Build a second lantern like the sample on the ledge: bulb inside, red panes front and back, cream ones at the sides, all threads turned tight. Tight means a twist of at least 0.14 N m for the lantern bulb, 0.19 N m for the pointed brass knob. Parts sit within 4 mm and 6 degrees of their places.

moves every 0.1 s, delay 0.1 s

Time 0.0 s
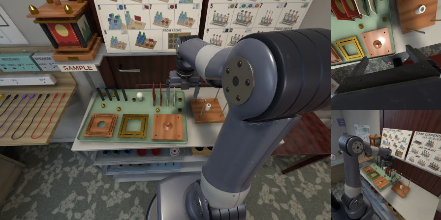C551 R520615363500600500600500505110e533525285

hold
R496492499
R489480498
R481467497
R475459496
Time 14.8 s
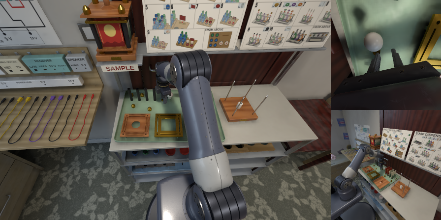C551 R500664403500600500537500407033e518558334

R500504516
R500505512
R500508508
R500510504
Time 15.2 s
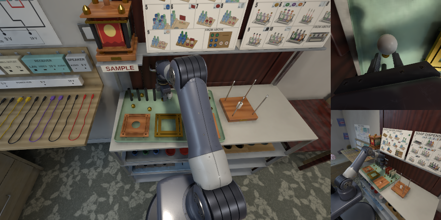C551 R500666408500600500537500407033e517564338

R500510501
R501506499
hold
hold
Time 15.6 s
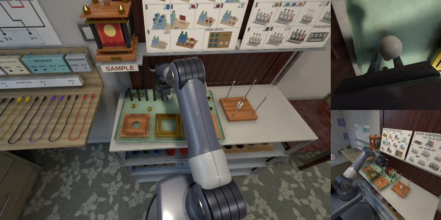C551 R500670409500600500537500407033e517566339

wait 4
R500498499
hold
hold
hold
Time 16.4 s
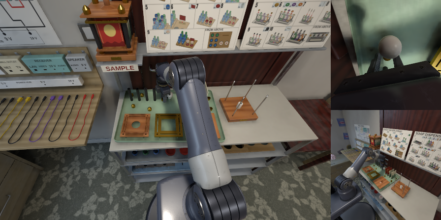C551 R500669409500600500537500407033e517566339

R501499500500499501497
hold
R501500499500500500500
R500500499500501500497
R500499499
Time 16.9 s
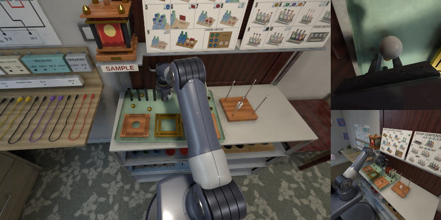C551 R500669409500600500538500407027e517566339

R501499499500500500497
hold
R501499499500500500497
hold
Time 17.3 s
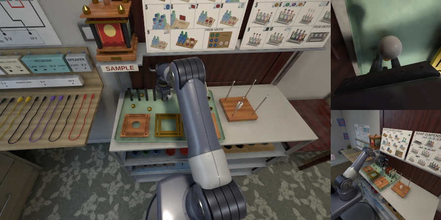C551 R500669409500600500537500407021e517566339

R501499499500500500497
hold
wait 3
R501490490
R504481480
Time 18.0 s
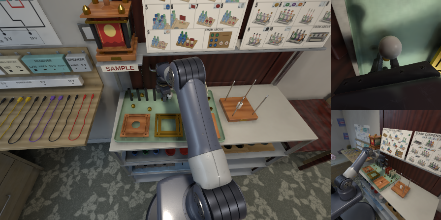C551 R500668407500600499537500407021e517564338

R511475470
R518476464
R524475460500499500500
R529476459
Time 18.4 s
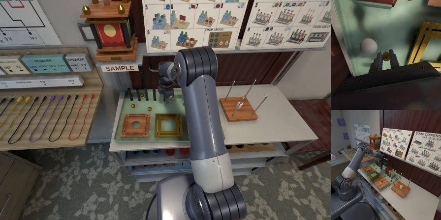C551 R506658393500600500538500407021e522549326

R534476463
R538477469
R544477476
R548478483499499500500
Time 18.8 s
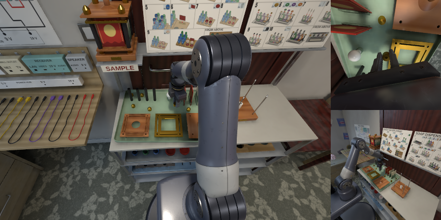C551 R522648379500600500538501408021e531537313

R550478489
R551479493
R552480496500499499500
R551480496
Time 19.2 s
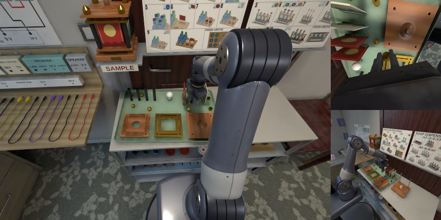C551 R544639375499600500540500408021e539532306

R551480496500499500500
R551480496500499500500
R551480496
R551480496499499499500
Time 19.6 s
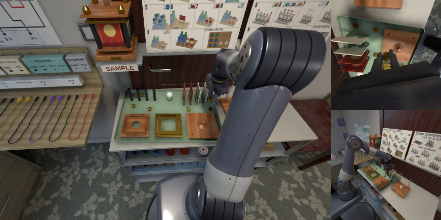C551 R566631374499600500541501409021e547531302

R551480496
R550480496
R551480496500499500500
R549482496
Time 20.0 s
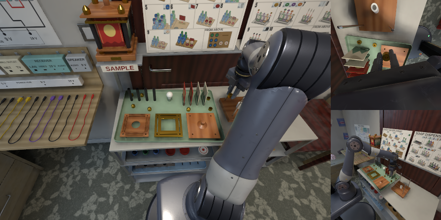C551 R588622372499600500542500409021e554532301

R537492496
R523501497
R511503499
hold
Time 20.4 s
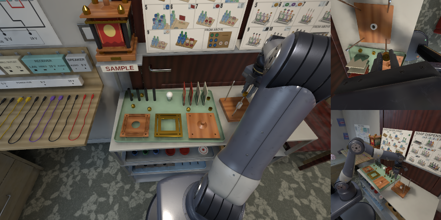C551 R599621371499600499542500409021e559534302

hold
hold
hold
hold
R498500499
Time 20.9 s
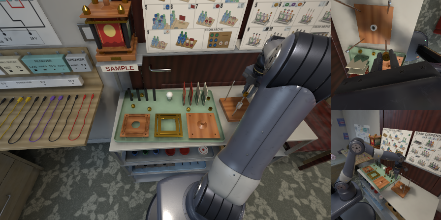C551 R599621371499600499542500409021e559534302

hold
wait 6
R500499500
R500501500
R499505499501499499500
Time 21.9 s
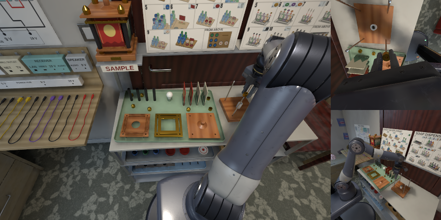C551 R599621371499600499542500409021e559534303

R499507499
R499506499
R500505499
hold
